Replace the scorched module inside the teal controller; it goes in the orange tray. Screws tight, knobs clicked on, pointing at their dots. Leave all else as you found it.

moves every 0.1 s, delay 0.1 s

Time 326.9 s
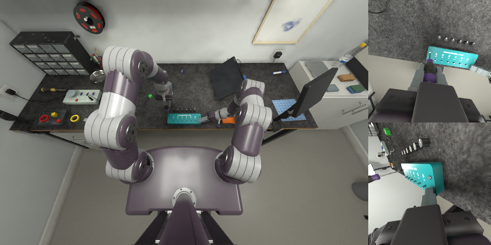C564 R528705352419558498558581502000e572604338 L473666362500600500598500479029e464556317 E500564

L502499500500555500500
L501500499500555500500
L501500499500556500500
L501499499500555500500
L501499499500555500500
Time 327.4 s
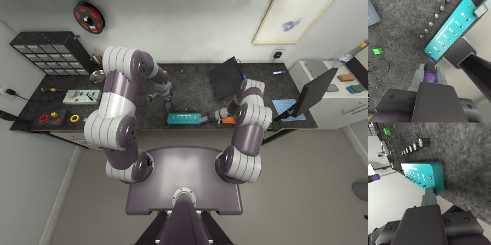C564 R528705352419558498558581502000e572604338 L474666361500600500528500404029e465556317 E500564

L501500498500555501500
L500500498500556501500
L499500499500551500500
L499503500500532500500
L500506500500507501500
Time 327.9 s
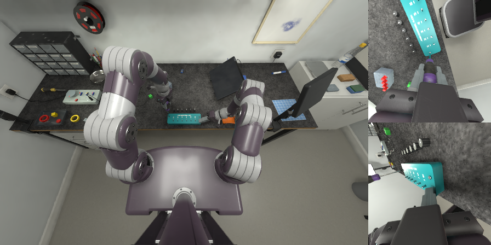C564 R528705352419558498558581502000e572604338 L474667361501600500442500419029e465557317 E500564

L500504501500478501500
L499503501500454500500
L498503501500445500500
L498503501500443500500
L497503500500443500500
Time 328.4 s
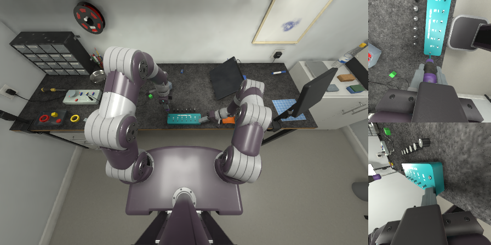C564 R528705352419558498558581502000e572604338 L474667361501600500515500401029e464557318 E500564

L497503499500444500500
L498503498499443501500
L499503497499443501500
L499503496499444500500
L500503497498443500500
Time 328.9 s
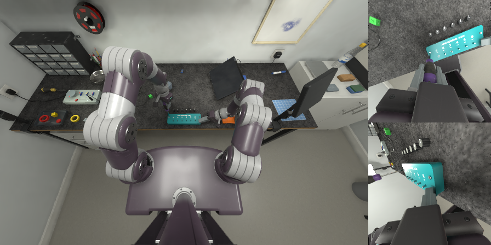C564 R528705352419558498558581502000e572604338 L473667361500600502594501466029e464556317 E500564

L501503497497443499500
L502503497498444499500
L502503498498443498500
L502503498498443497500
L503503499499443497500
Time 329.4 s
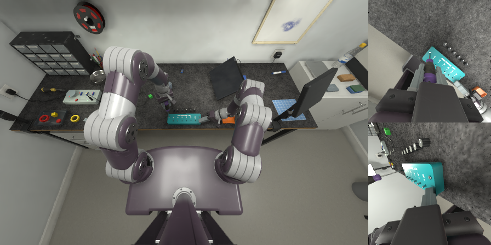C564 R528705352419558498558581502000e572604338 L473667361498600501574500567029e465556317 E500564

L503503500499443498500
L503503501500443497500
L502503501501444497500
L501503501501443497500
L501503501501443498500
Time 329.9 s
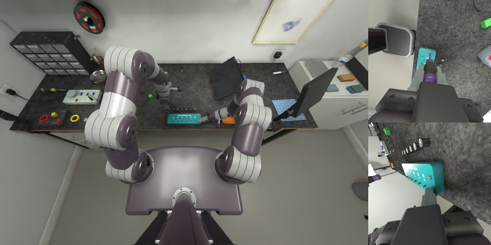C564 R528705352419558498558581502000e572604339 L474667361499600500476500597029e465557318 E500564

L500503501501443498500
L500503501501447499500
L500503501501468499500
L500503501501488500500
hold
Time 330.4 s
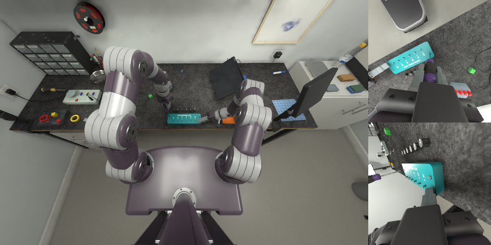C564 R528705352419558498558581502000e572604339 L473667361500600499418500557029e464557318 E500564

hold
L500500500501502500500
L499496499501507500500
L499496500501526500500
L500498501500545500500
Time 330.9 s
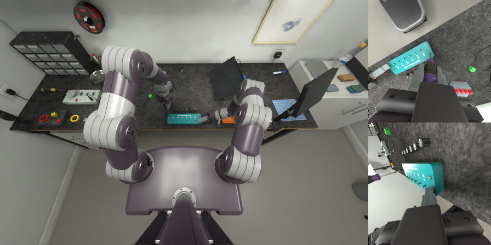C564 R528705352419558498558581502000e572604338 L473666360500600500431500572029e464556317 E500564

L500499501500553500500
L500499501500555500500
L500500500500555500500
L500500501500555500500
L500500501500555501500
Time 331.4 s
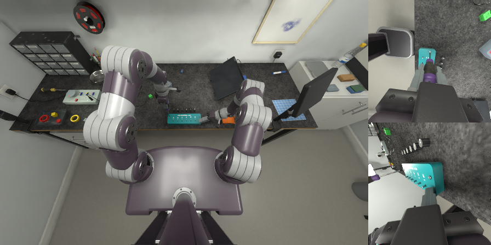C564 R528705352419558498558581502000e572604338 L473666361500600500528500596029e464556317 E500564

L500500501500555501500
L501500501500555500500
L501499501500555500500
L500499500500556501500
L501499500500556501500
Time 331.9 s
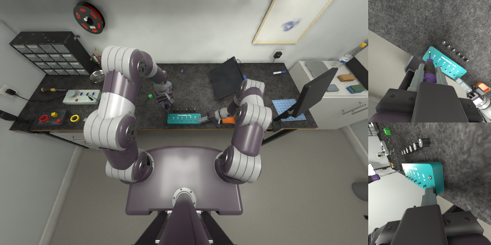C564 R528705352419558498558581502000e572604338 L473666361500600500598500521029e464556317 E500564

L501500500500555500500
L501500500500555500500
L501500500500555501500
L501500500500555501500
L501499500500555501500
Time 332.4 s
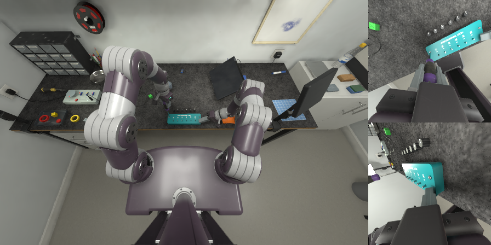C564 R528705352419558498558581502000e572604338 L474666361500600500566500425029e464556317 E500564

L501499499500555500500
L501500499500555500500
L500500499500555500500
L500499499500555501500
L500500500501551501500
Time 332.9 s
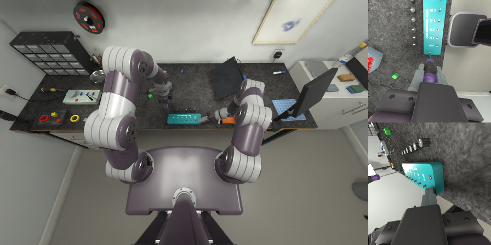C564 R528705352419558498558581502000e572604338 L474666361500600500465500406029e465556317 E500564

L500504500501531500500
L500506500500507500500
L500504501500478500500
L500503501500454500500
L500503501500445499500
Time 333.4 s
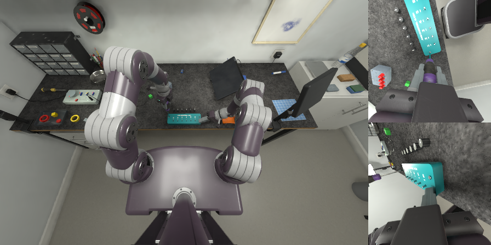C564 R528705352419558498558581502000e572604339 L474667361500600500473500404029e465557318 E500564

L500503501500444499500
L500503501500443499500
L499503501500443499500
L499503501500443499500
L500503501500443500500
